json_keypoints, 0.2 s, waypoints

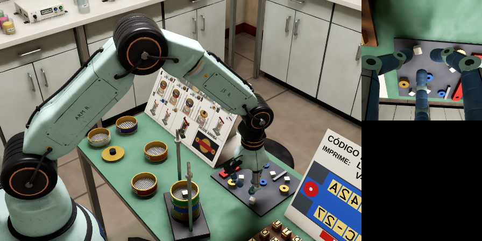R 496 -212 87, -1 0 -100, 42 91 -1, 29, tips 0 -23 147, 19 11 147, -20 11 147. Base. Camera -131 -763 922, 47 65 -59, 79 -61 -4
{"arm": {"points": [496.6, -211.9, 206.9, 485.4, -234.7, 87.0, 506.3, -189.8, 86.8], "thumb": [0.0, -23.0, 146.6], "index": [19.4, 11.0, 146.6], "middle": [-19.8, 11.5, 146.6]}, "base": [0.0, 0.0, 0.000]}

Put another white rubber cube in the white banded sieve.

{"arm": {"points": [508.4, -217.4, 187.8, 498.9, -241.0, 67.9, 518.9, -195.5, 67.6], "thumb": [0.0, -23.3, 146.7], "index": [18.9, 10.7, 146.1], "middle": [-20.1, 11.6, 146.7]}, "base": [-0.1, 0.1, 0.000]}
